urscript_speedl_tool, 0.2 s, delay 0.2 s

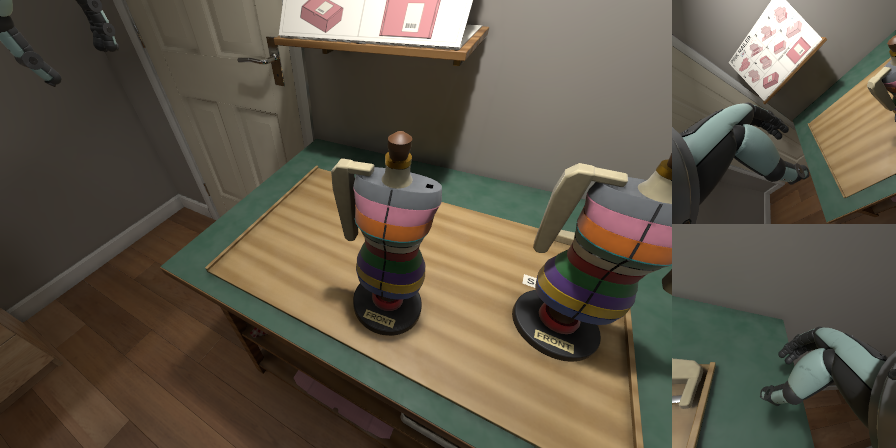R 621 453 358, -16 94 30, 89 1 45, 46, tips 13 10 104, 18 69 105, 4 69 105. L -250 65 323, 7 98 16, -39 18 -91, 52, tips 12 -7 104, 18 -72 106, 3 -71 105. Base. Head 18 31. Camera 538, -5 68 73, 100 7 0

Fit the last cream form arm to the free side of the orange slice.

speedl(in_tool([-0.003, 0.003, 0.002, 0.00, 0.00, 0.00]), a=5) # right
rq_move(107) # right
set_thumb([0.000, 0.000, 0.000]) # right
set_index([0.000, 0.000, 0.000]) # right
set_middle([0.000, 0.000, 0.000]) # right
speedl(in_tool([0.006, -0.001, -0.002, 0.00, -0.01, 0.00]), a=5) # left
rq_move(90) # left
set_thumb([0.000, 0.000, 0.000]) # left
set_index([0.000, 0.000, 0.000]) # left
set_middle([0.000, 0.000, 0.000]) # left
set_base([-0.035, -0.172, 0.32])
set_head([0.00, 0.00])
